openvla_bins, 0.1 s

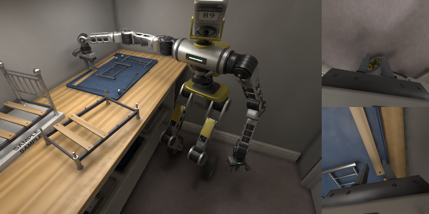R -502 -275 1300, 0 79 61, -90 -27 34, 39. L 487 420 1220, 0 79 61, -99 7 -10, 30. Base. Camera 1430, 0 -79 -62

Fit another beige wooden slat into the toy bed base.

128 129 129 129 125 126 90 128 128 128 128 128 128 70 128 128 128
